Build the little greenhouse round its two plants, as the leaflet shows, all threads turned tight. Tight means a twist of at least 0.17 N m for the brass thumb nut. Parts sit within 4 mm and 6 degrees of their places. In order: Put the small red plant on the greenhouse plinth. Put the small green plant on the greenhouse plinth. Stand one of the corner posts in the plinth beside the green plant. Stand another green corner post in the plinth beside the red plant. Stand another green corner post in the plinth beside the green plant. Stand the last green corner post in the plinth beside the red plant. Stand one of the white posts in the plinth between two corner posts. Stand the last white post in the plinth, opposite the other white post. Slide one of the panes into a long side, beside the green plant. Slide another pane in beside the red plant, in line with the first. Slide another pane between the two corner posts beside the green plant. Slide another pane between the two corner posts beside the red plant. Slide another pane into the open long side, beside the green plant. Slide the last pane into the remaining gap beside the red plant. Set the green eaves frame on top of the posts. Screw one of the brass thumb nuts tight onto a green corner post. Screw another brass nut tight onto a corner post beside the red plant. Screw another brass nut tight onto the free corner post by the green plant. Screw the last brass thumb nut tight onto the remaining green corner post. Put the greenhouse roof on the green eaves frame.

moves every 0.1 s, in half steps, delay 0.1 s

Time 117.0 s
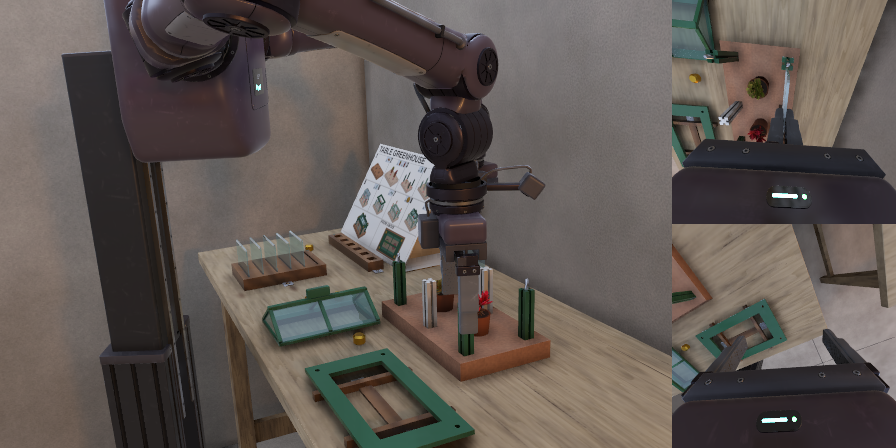C516 R537580432500600500501500400110e486482386 L563590553500600500593500537002e521489605

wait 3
L499498503
hold
L497498504
hold
hold
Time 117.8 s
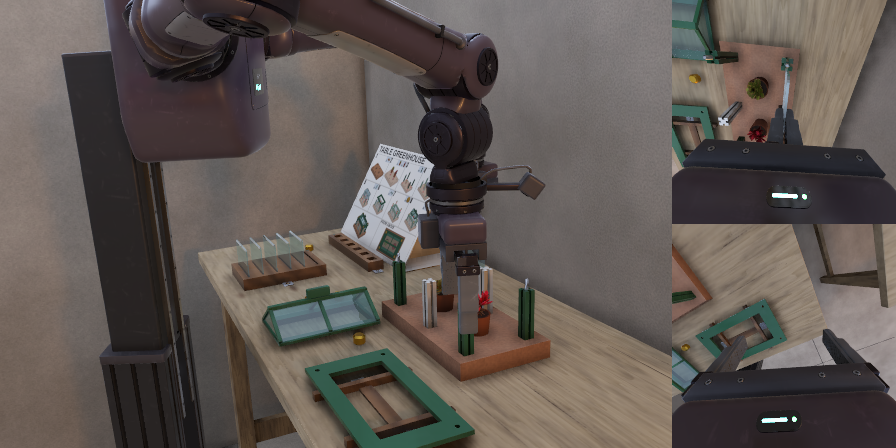C516 R537580432500600500501500400110e486482386 L564590553500600500593500537002e521488605

L498518501
L498538501
L496552502
L496560502e508526483
L496562500
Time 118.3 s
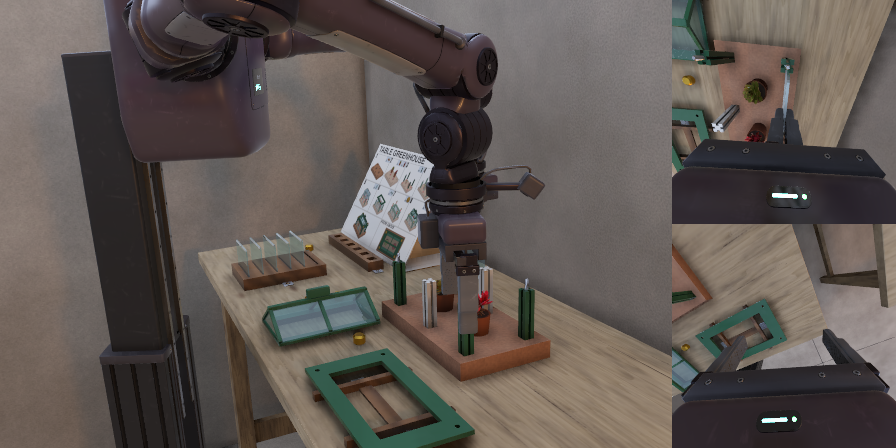C516 R537580432500600500501500400110e486481386 L563599554500600500593500537002e523494603

L497558499497500499500
L496544502
L496524502
L498508501
hold
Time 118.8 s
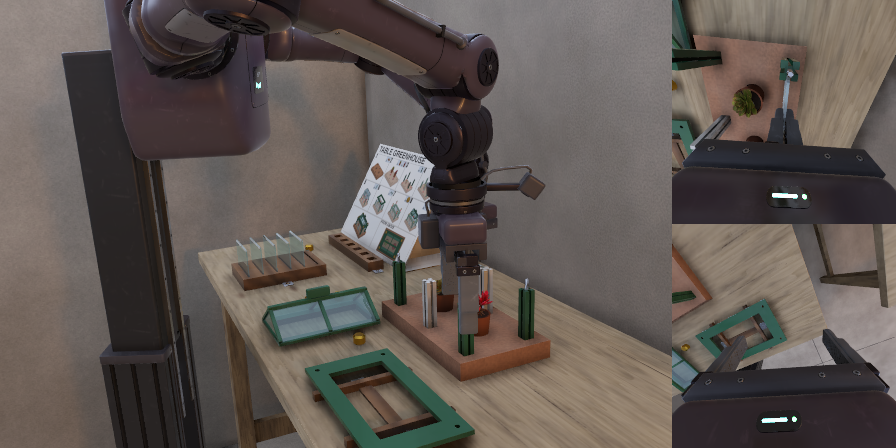C516 R537580432500600500501500400110e486481386 L563611553500600499593500537002e523499601

hold
L496500502500500500518
hold
hold
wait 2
L498498501
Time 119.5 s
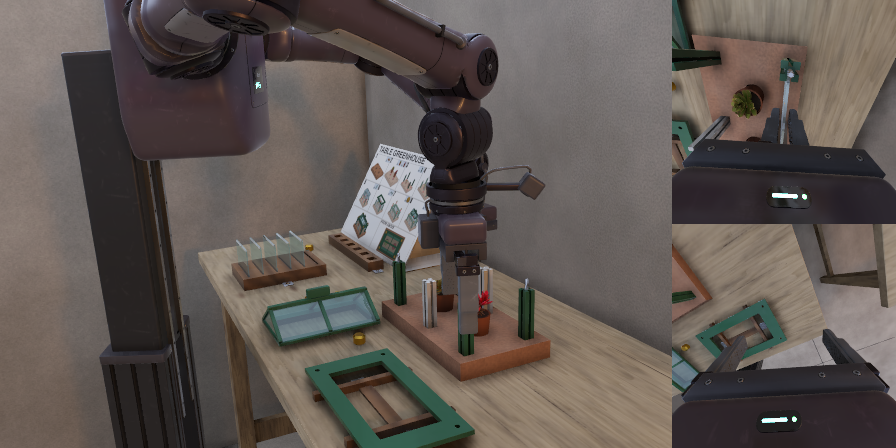C516 R537580432500600500501500400110e486481386 L563612553500600499593500537020e523499601

hold
hold
hold
L498478501
L495454503
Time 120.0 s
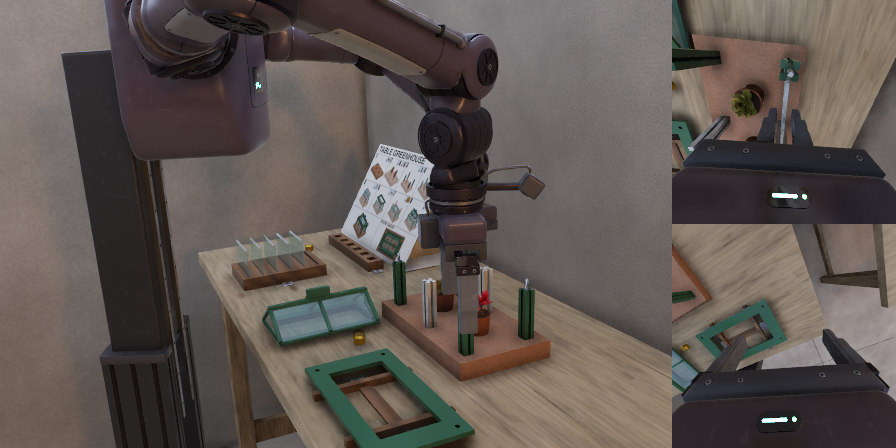C516 R537580432500600500501500400110e486481386 L563611553500600499593500537020e523499601

L484436512
L468428522e483456534
L443436538e466460554
L417454554
L405472565
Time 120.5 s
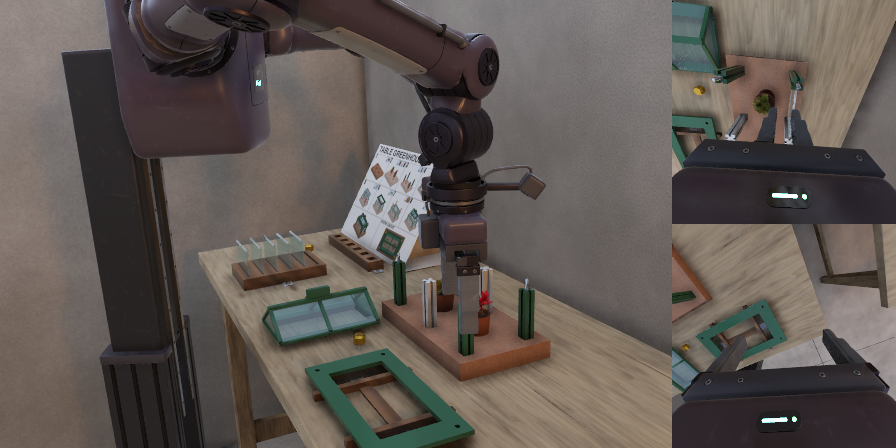C516 R537580432500600500501500400110e486480386 L551593561500600499593500537020e514489616

L401482567
L400490569
L402496568
L402498568
L403500570
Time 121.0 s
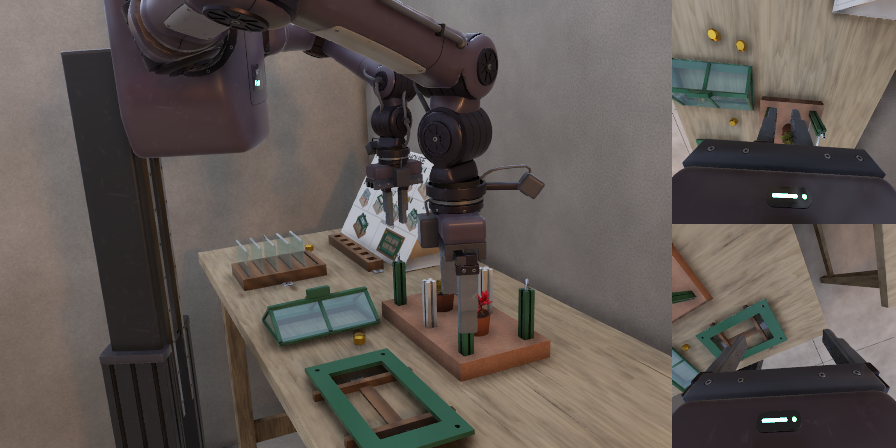C516 R537579432500600500501500400110e487481386 L524590580500600499593500537020e485489635

L403502570
L403502570e353516521
L402504573e341514504
L403506575e338504485
L404506574e347494466
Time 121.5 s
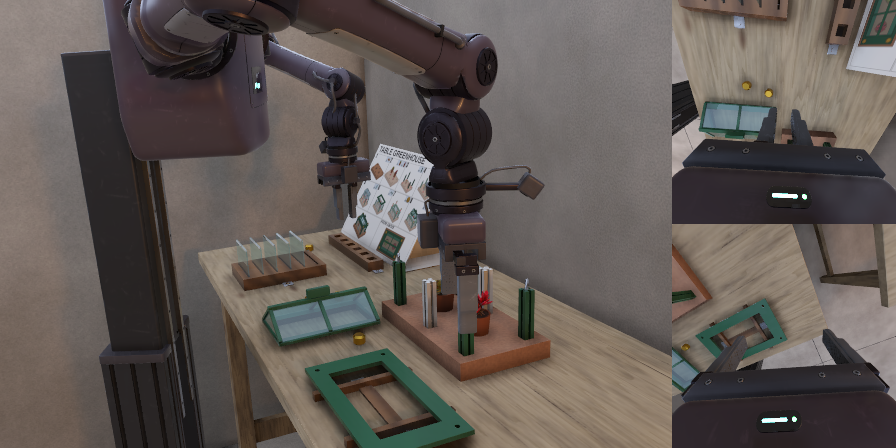C516 R536579432500600500501500400110e486481386 L498592600500600499593500537020e442492639

L407510575503498501500e364486456
L410514576e384480446
L410518578e404474441
L414526576e440456457
L419534578e483440482
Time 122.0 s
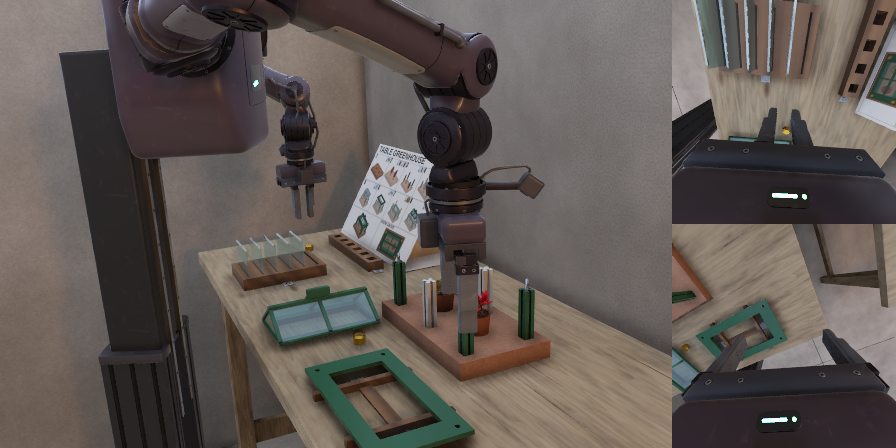C516 R536580432500600500501500400110e487481386 L473597622500600500593500538020e412485625

L431546579e504460498
L445558570
L467564547
L484560523
L494550507e518530516
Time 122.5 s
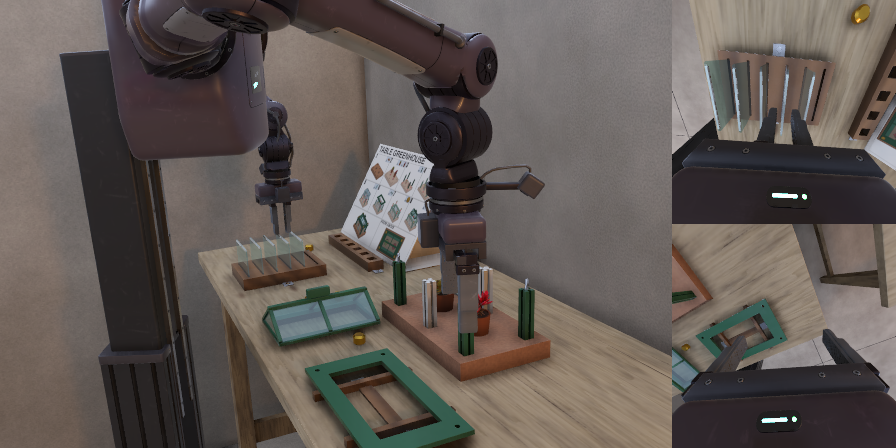C516 R536579432500600500501500400110e487481386 L461612637500600500593500537020e416483628

L498540501
L499522498
L498504496
hold
hold
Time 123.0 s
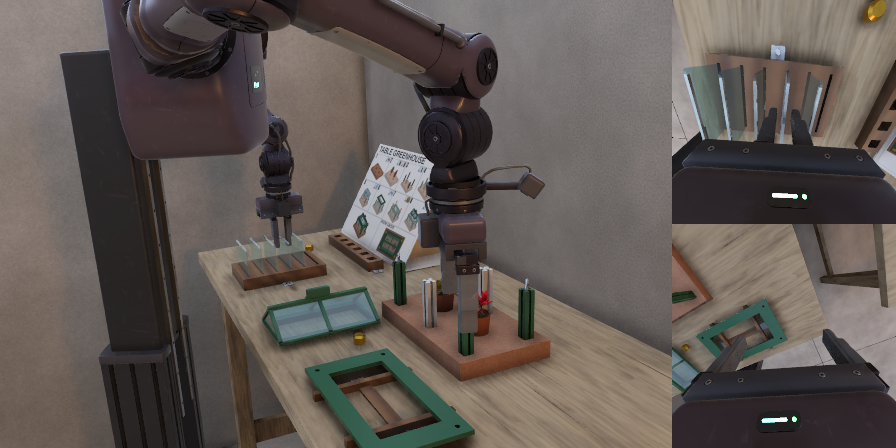C516 R537579432500600500501500400110e487481386 L461618637500600500593500537020e418487630

hold
hold
L499500498
L498500496
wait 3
L499498498500500500480
hold
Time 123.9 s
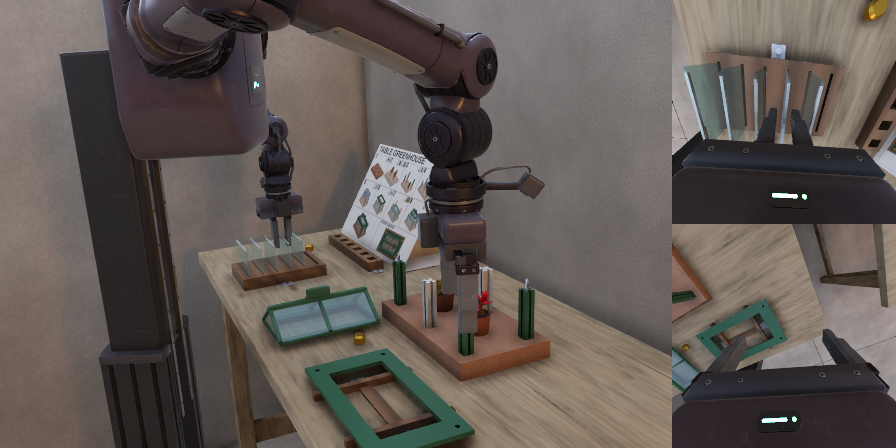C516 R536579432500600500501500400110e487481386 L461618637500600500593500538020e418487630

hold
hold
L497500499
hold
hold
hold
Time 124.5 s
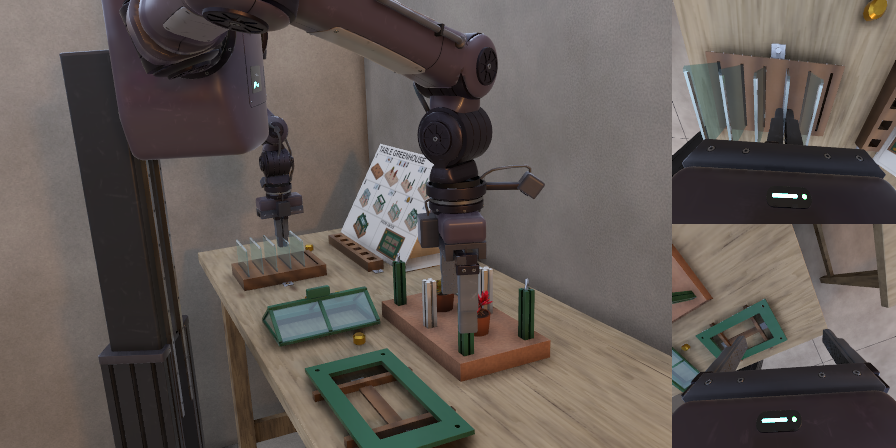C516 R536579432500600500501500400110e487481386 L461618637500600500593500537002e418487630

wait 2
L497476499
L500448496
L512422479e468462475
L528406460e470462474
L544408439e481472483
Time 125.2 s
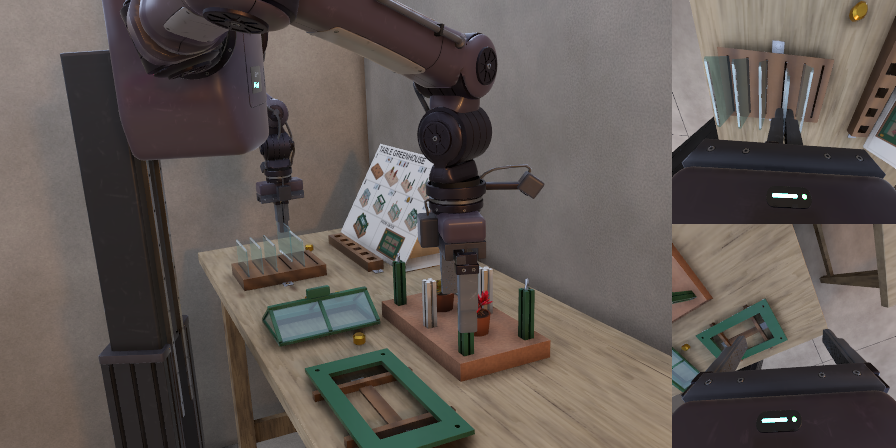C516 R536579432500600500501500400110e487481386 L464602633500600500593500538002e412479625

L560418425
L570432418
L574442414
L581452413499502498500e571530548
L583458414e594540555
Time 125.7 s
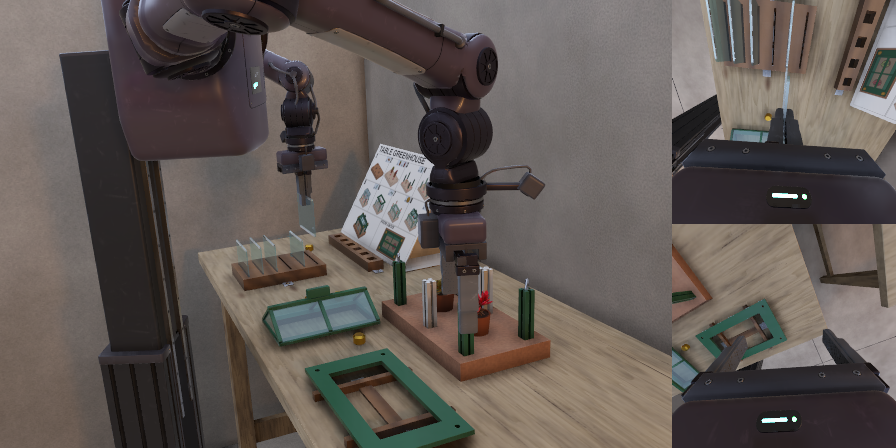C516 R537579432500600500501500400110e487481387 L484584610500600500593500537002e421481631

L587464417
L590472418
L593480416
L596484417
L597490419
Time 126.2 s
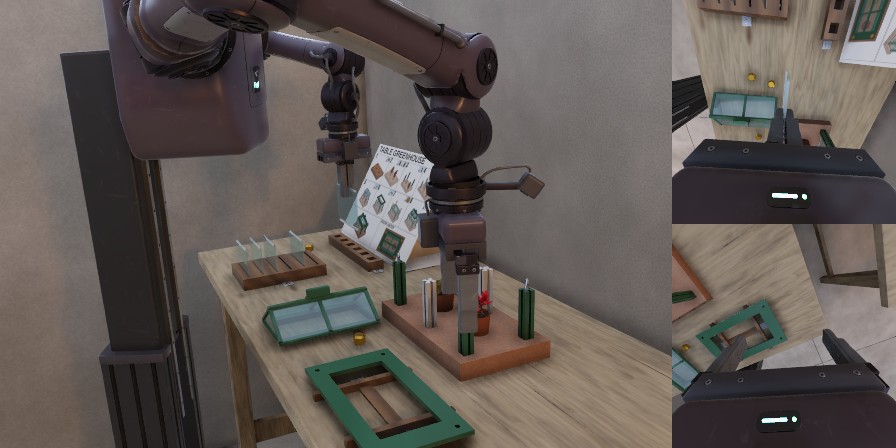C516 R537579432500600500501500400110e487481386 L510577588500600500593500537002e463490641

L596494417
L595498415e650500452
Re503500501 L595500415e640472436
Re503500501 L593504416e627454422
L592508415e616452408
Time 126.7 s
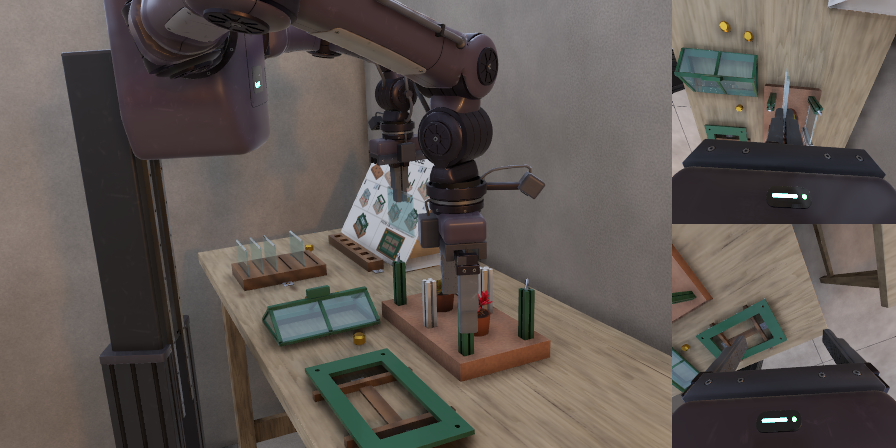C516 R537579432500600500501500400110e486481386 L537577565500600500593500537002e503487626

L590510414e600470402
L587512413e583492404
L584514410
L581516409
L576520409
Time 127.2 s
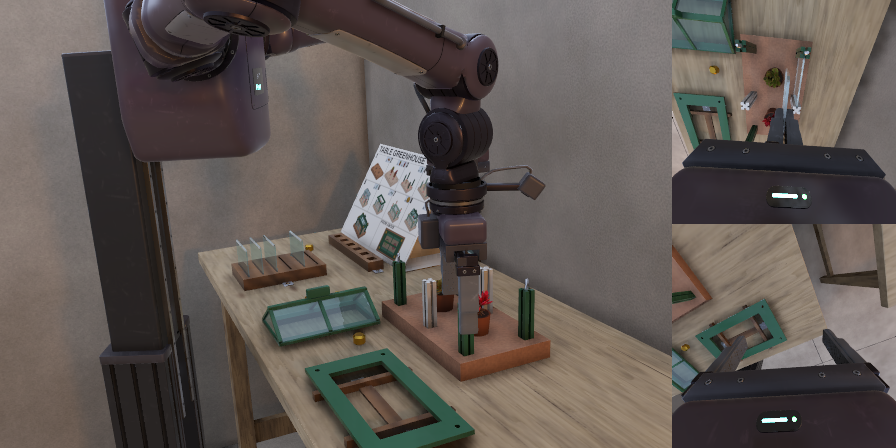C516 R537579432500600500501500400110e486481386 L562581540500600501593500537002e525485598

L570522414
L553524433
L531524459
L512514483
hold
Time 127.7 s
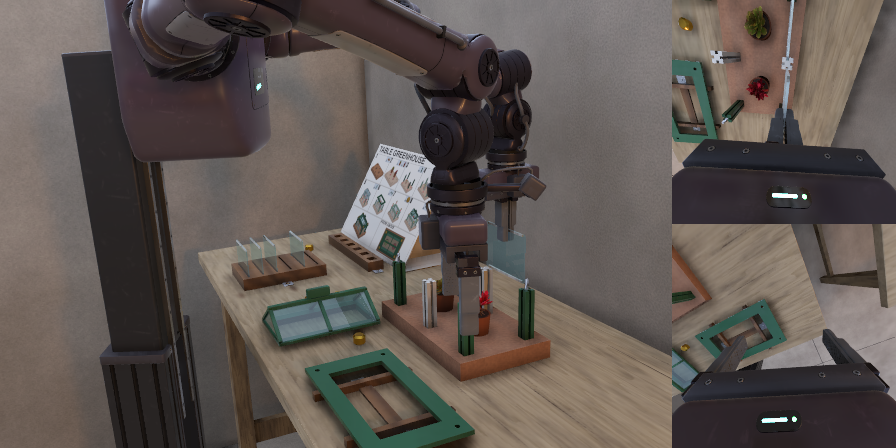C516 R537580432500600500501500400110e486481386 L575587523500600501593500537002e532490578

hold
L497498504
hold
L498500501
L496502502
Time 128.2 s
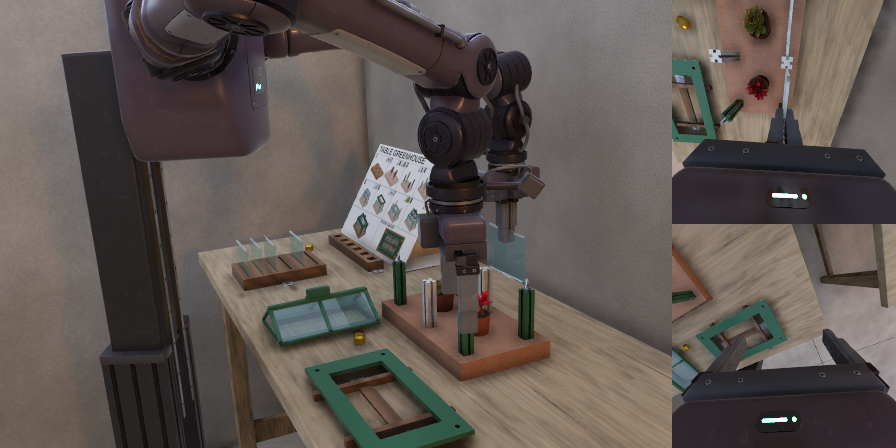C516 R537580432500600500501500400110e486481386 L575587524500600500593500537002e532490578

hold
hold
hold
L497498504
hold
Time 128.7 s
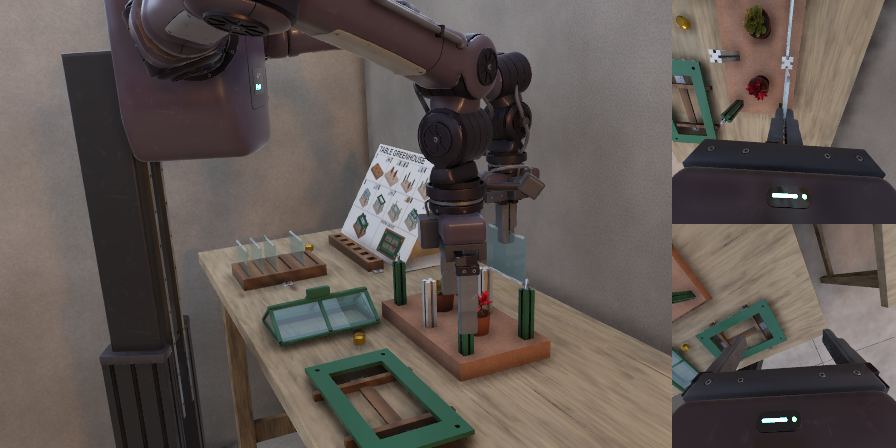C516 R536579432500600500501500400110e486481386 L575588524500600500593500537002e532490578

hold
L497498504
L496498506
hold
hold
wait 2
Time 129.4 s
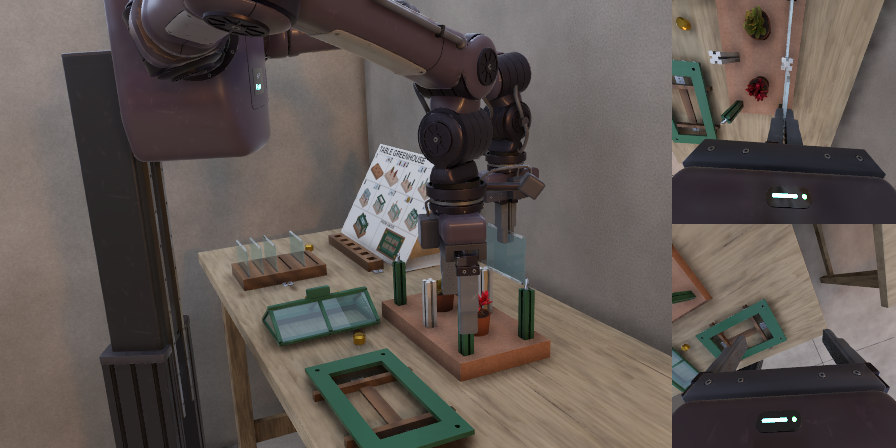C516 R537580432500600500501500400110e486481386 L575588524500600500593500537002e532490578

L496500502500498500500
L496504502
L497508504
L497510504
L496508502
hold
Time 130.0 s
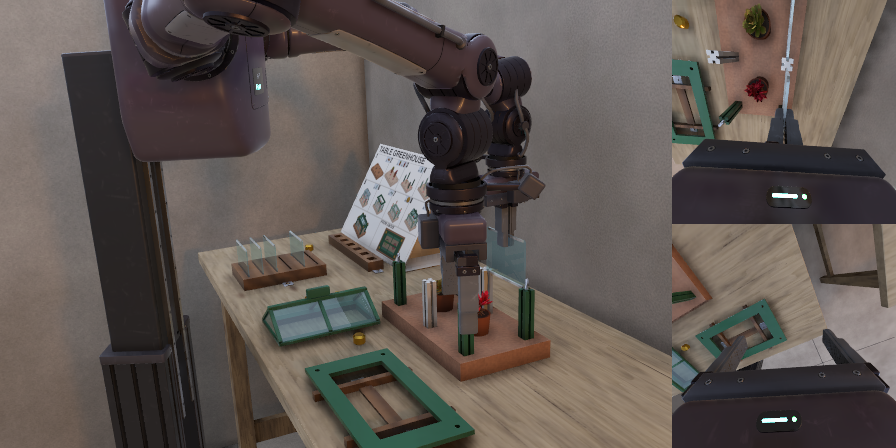C516 R537580432500600500501500400110e486481386 L575590524500600500593500538002e532491578

hold
L497498504
hold
L497510504
L497528504e500512487
L498546501e500522480
L498556501e501532478
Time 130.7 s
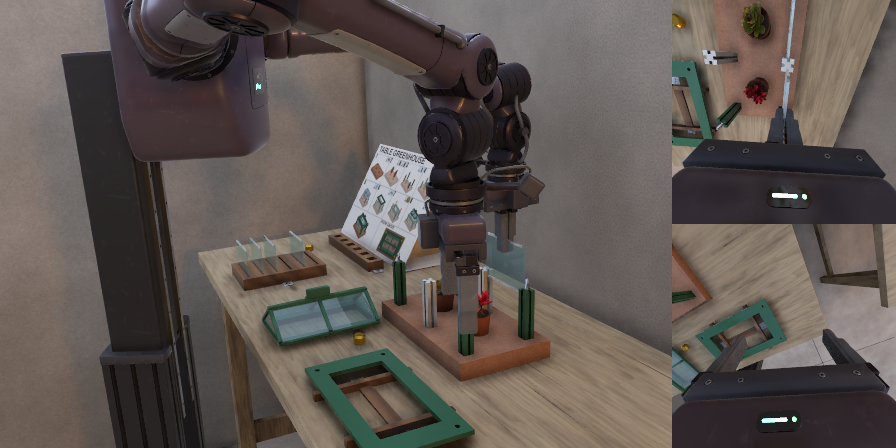C516 R537579432500600500501500400110e486481386 L575594525500600500593500538002e532494576

L497560504
L496560502
L496550502
L497534504
L499516503
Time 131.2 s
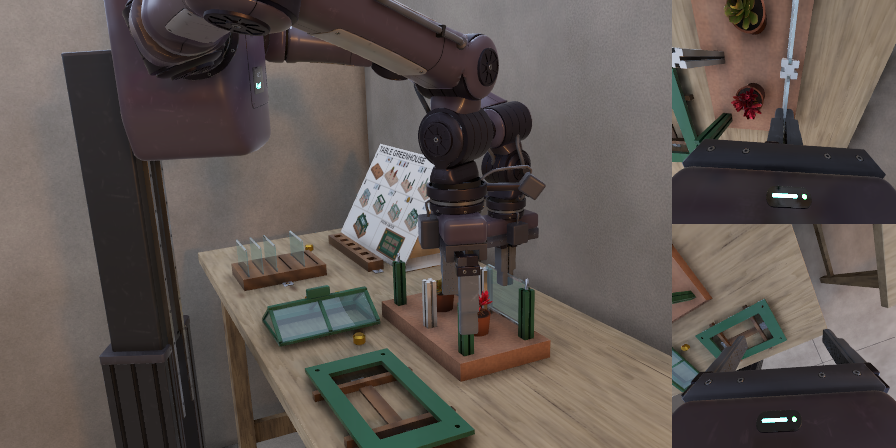C516 R537580432500600500501500400110e486481386 L575609524500600500593500538002e531502572

hold
hold
L496498502500500500518
hold
hold
hold
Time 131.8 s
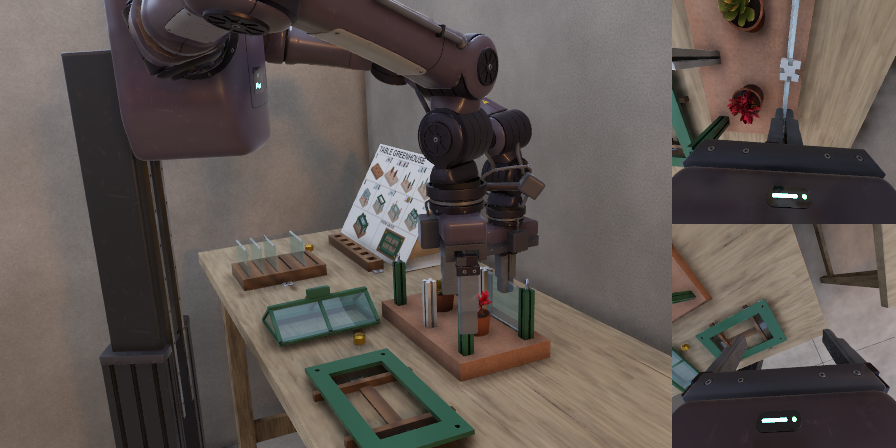C516 R537580432500600500501500400110e486481386 L575611524500600500593500537002e531503571

hold
hold
hold
hold
L497476504
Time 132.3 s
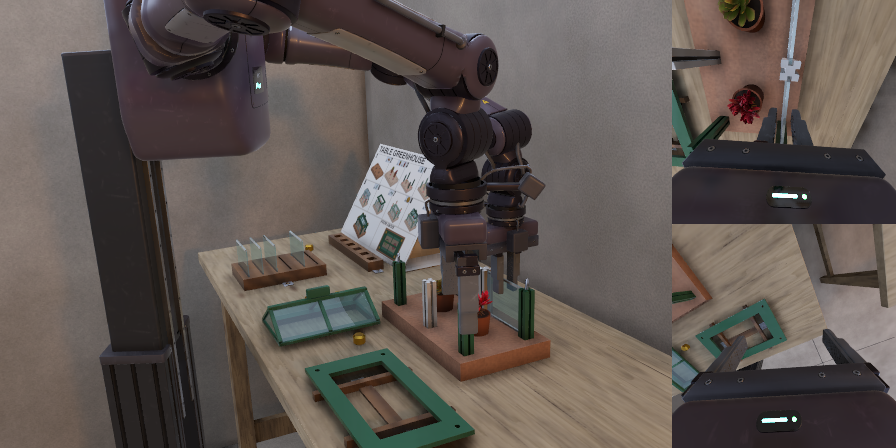C516 R537580432500600500501500400110e486481386 L575611524500600500593500537020e531503571

L496452506
L481438520
L462436538e495456560
L441442563e485456585
L424452582
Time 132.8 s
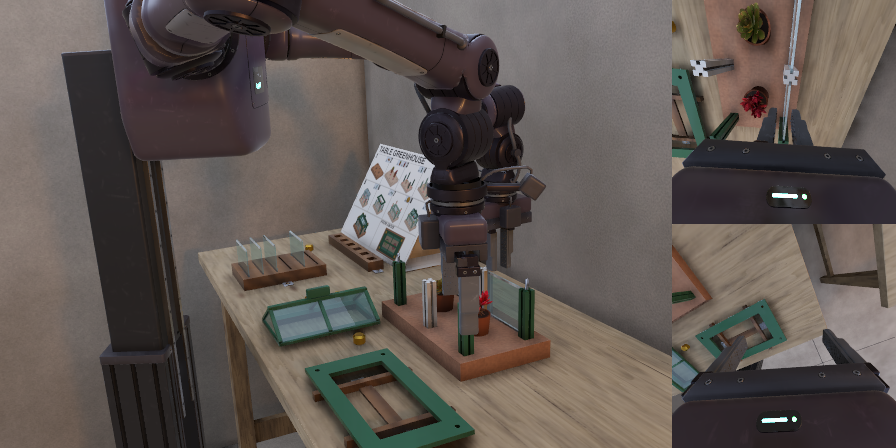C516 R537580432500600500501500400110e486481386 L570598530501600500593499537020e530493587

L416464588
L411472588
L409480589
L408484587e430486590
L405490585e421492586
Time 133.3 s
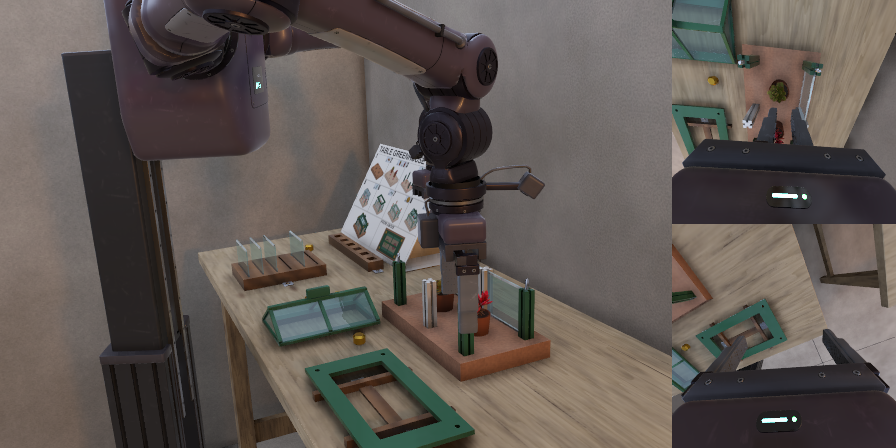C516 R536579432500600500501500400110e486481386 L546589554501600500593499538020e513488616

Re506500504 L402494584e412498581
L402500584e398504575
L401504582e385510565
L401508580
L402512579498500501500
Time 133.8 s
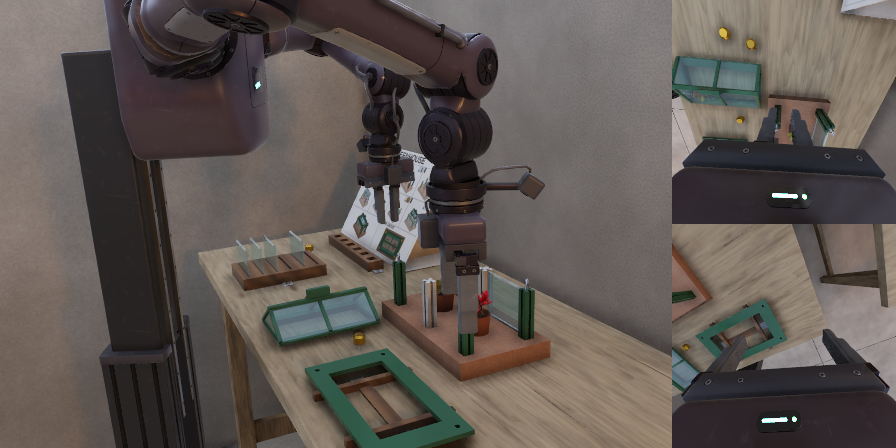C516 R536579432500600500501500400110e486481386 L519589577501600500593500537020e481490637

L402514579
L404516583
L406520586e337496486
L412520590e350486467
L419520596e369480458
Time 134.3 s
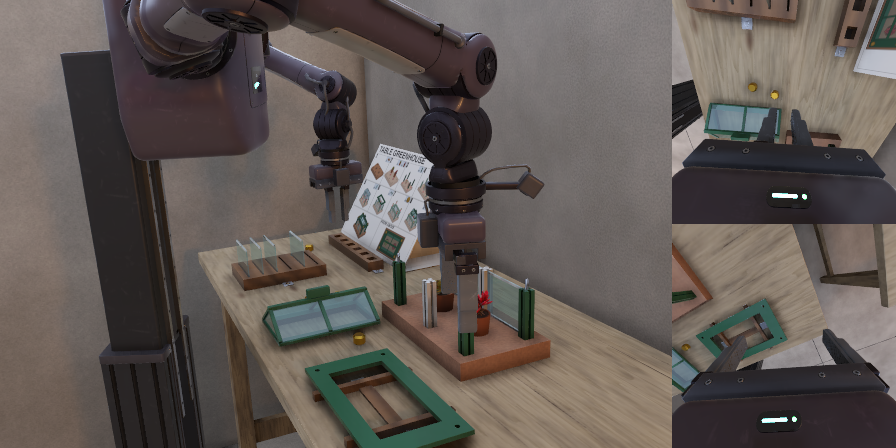C516 R536579432500600500501500400110e487481386 L493594601500600499593500537020e434491637

L426522597e395482455
L431524603e422482457
L437528605e450482468
L444536602e478494486
L452546591e497504499
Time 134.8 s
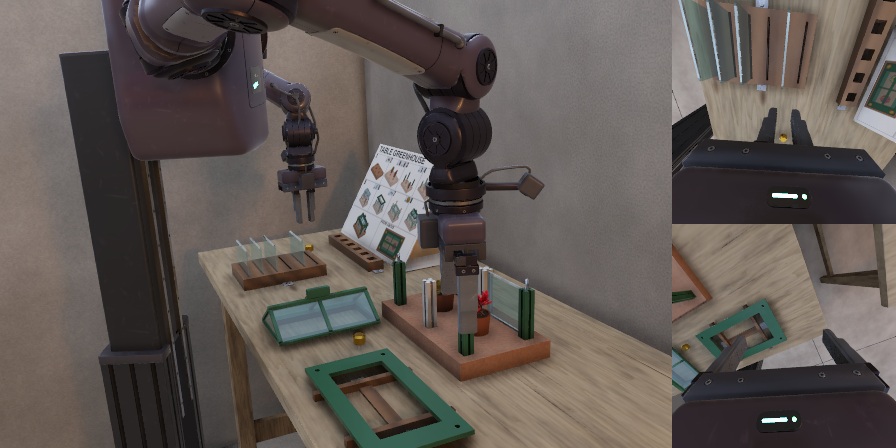C516 R536579432500600500501500400110e487481386 L475601629500600499593500538020e415487627

L470556563e517512512
Re499504498 L484560532e526522517
L494552511e527524514
L498540501e524518513
L498522496e512510507
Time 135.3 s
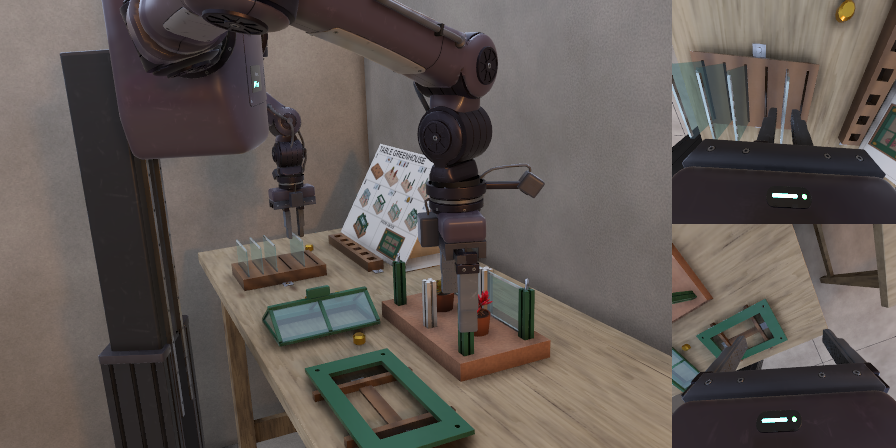C516 R537579432500600500501500400110e487481386 L469616641500600499593501537020e420491631

hold
hold
L497498499
L497500499500502500480
hold
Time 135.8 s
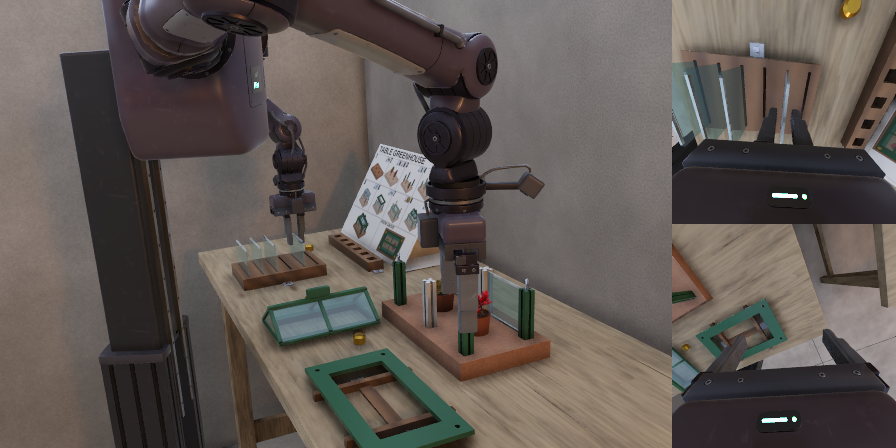C516 R536579432500600500501500400110e487482386 L469618641500600499593500537020e421492631

hold
hold
hold
hold
hold
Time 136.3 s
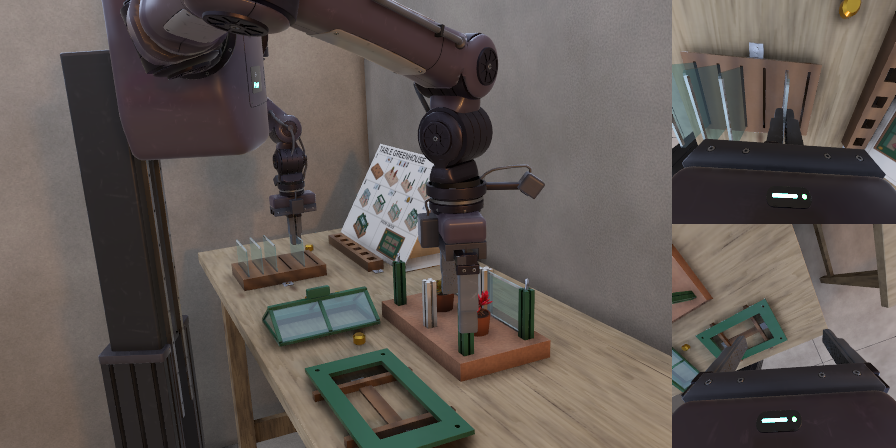C516 R536579432500600500501500400110e487482386 L469618641500600499593500536002e421492631

hold
hold
L499498498
L500498496
hold
L498500496
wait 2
L498476496
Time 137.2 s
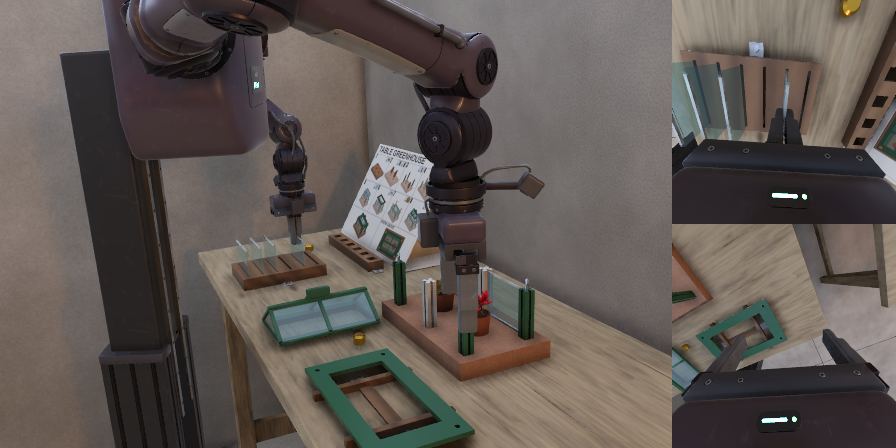C516 R536579432500600500501500400110e487482386 L469618641500600499593500537002e421492631

L500450496500502500500
L514422487500512500500e477472484
L531404477500526500500e483470488
L550404465500544500500e499474498
L569412454500558500500e521486512
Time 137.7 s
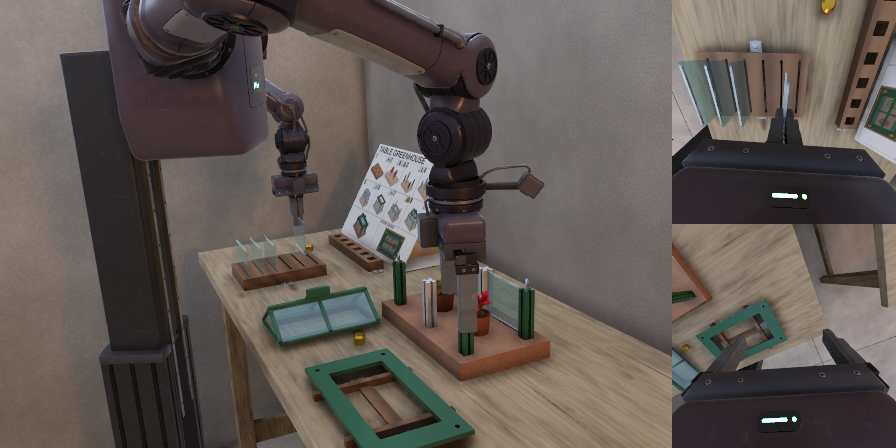C516 R536579432500600500501500400110e487482386 L474600637500600500597500523002e416484628

L580426449500566500500
L585440445500570500500
L589454440500572500500
L589464436500572500500
L591474431499568498500
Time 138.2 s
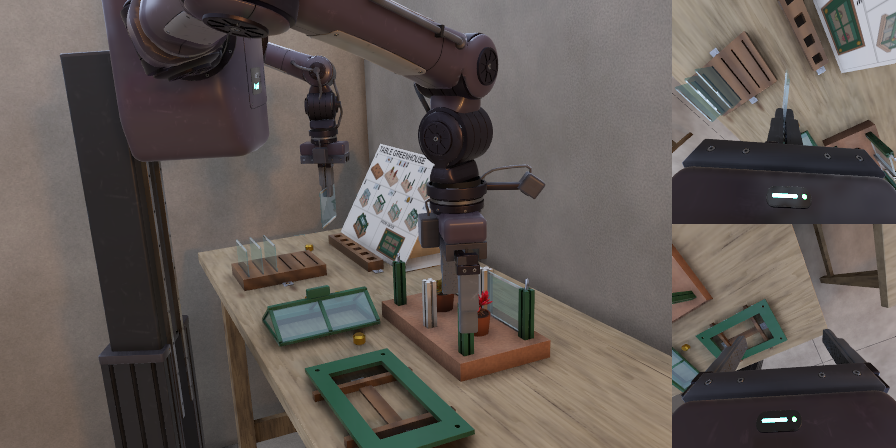C516 R537579432500600500501500400110e487482386 L497582622500600500591500459002e434485637

L590484424499564498500
L587494417500558500500
L584500412500550500500
L577504406499540498500
L570508401499532498500e635520476
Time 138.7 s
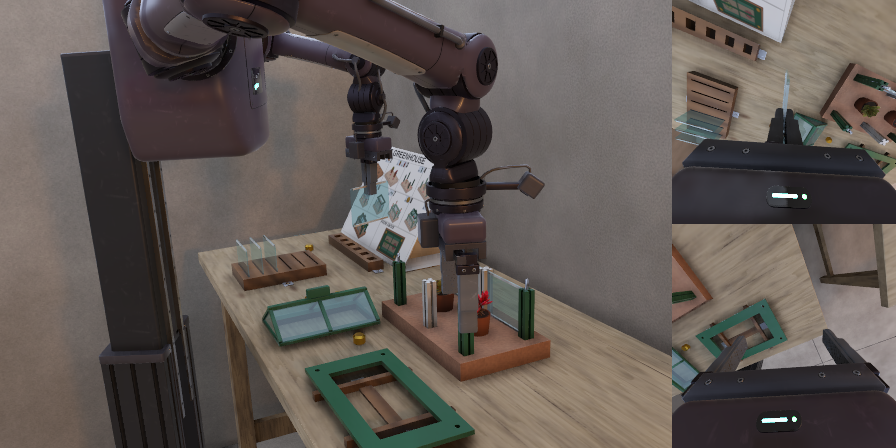C516 R537579432500600500501500400110e486482386 L520580602500600500558500419002e462490641

L562510396501524497500e634514461
L558510393501516497500e627510451
L551514392500512500500e622500440
L547516403500508500500e610492433
L533518429e575496447
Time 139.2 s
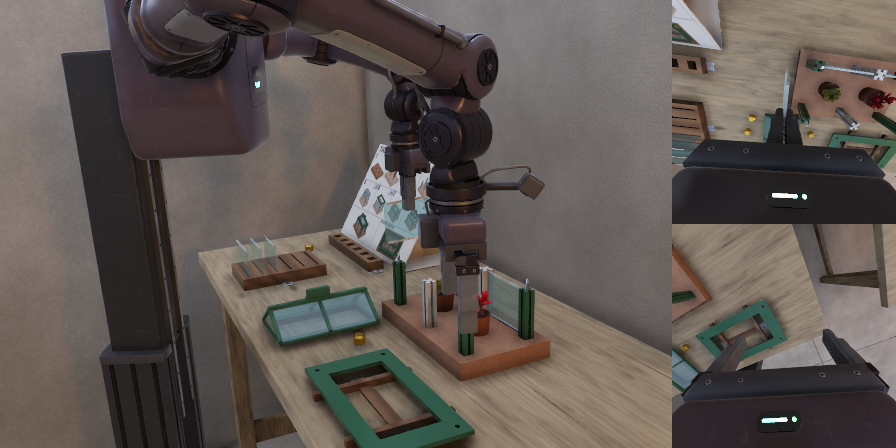C516 R537580432500600500501500400110e486482386 L539584570500600500539500408002e502493626

L517518457499502498500
L504510480
L496502497
hold
hold
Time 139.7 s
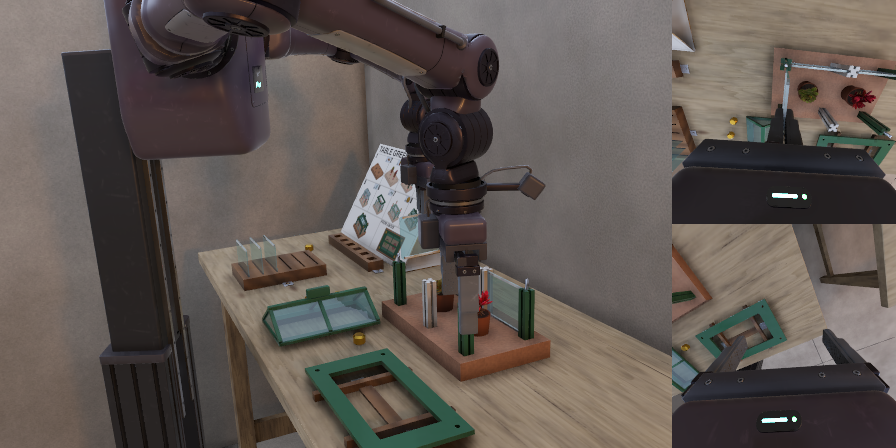C516 R536579432500600500501500400110e486481386 L543587562501600500538500407002e508494622

hold
hold
L498498501
L497498504
hold
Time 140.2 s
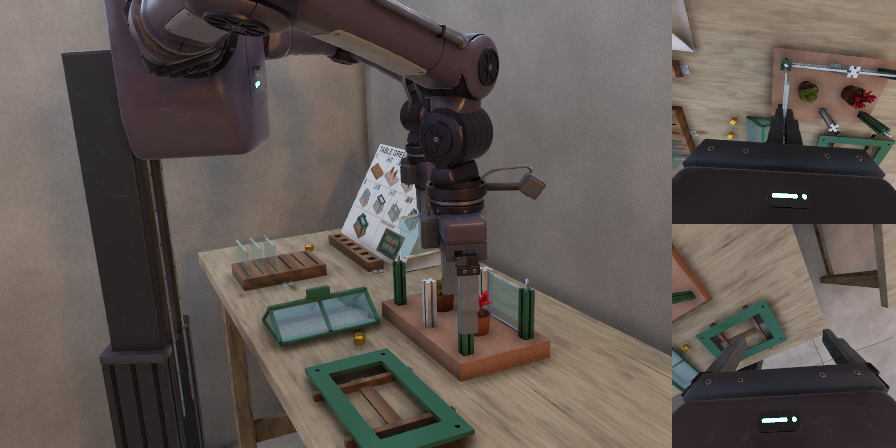C516 R537580432500600500501500400110e486481386 L543587562500600500537500407002e508494622

hold
hold
hold
L497502499
L496506500
L496510502
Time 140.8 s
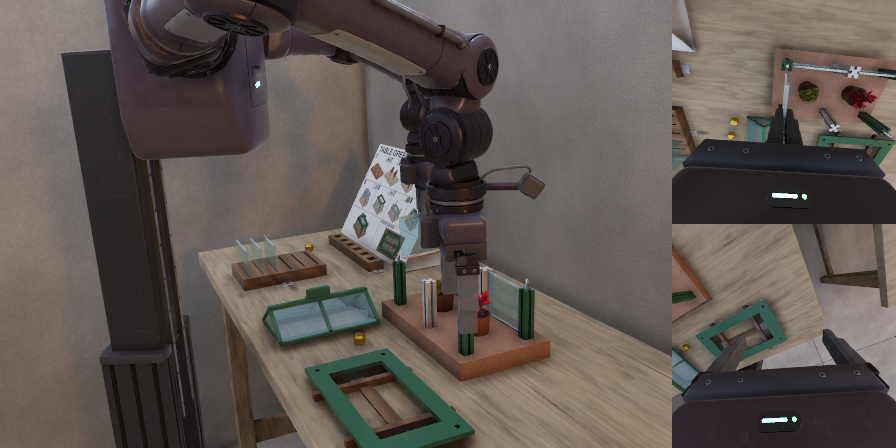C516 R537579432500600500501500400110e486481386 L543587562500600500537500407002e508494622

L498510501
L497508499
L498504501
hold
hold
